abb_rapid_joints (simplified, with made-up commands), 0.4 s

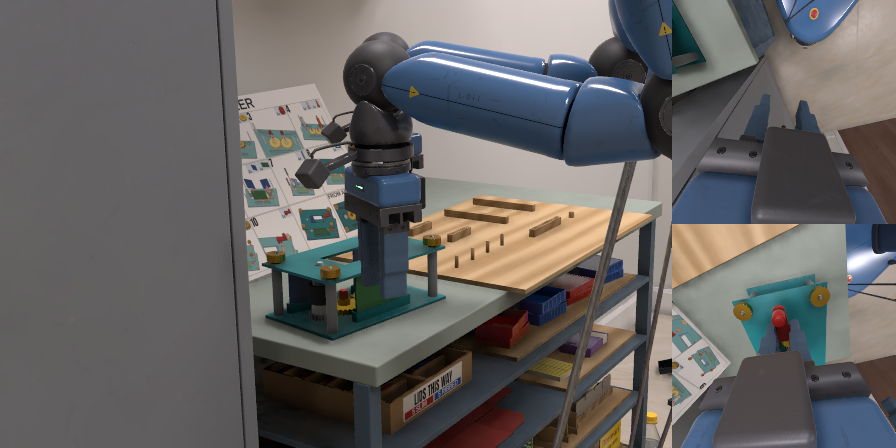R joints -21 5 96 0 -101 127, 438 -76 119, 0 -1 -100, -96 28 0, 19. L joints 0 -23 124 0 -100 -126, 289 216 128, 0 0 -100, -81 59 0, 39. Torso joints 833. Base. Camera -204 1116 451, 51 -83 -24, -86 -51 -4
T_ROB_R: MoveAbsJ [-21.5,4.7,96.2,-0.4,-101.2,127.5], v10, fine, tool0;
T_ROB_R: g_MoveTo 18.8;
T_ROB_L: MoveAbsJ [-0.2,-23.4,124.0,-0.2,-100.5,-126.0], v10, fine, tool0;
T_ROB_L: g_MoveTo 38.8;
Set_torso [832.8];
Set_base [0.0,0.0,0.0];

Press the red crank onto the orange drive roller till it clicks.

T_ROB_R: MoveAbsJ [-21.7,4.5,92.9,-0.5,-97.7,127.8], v50, fine, tool0;
T_ROB_R: g_MoveTo 0.0;
Set_base [-0.1,0.0,0.0];
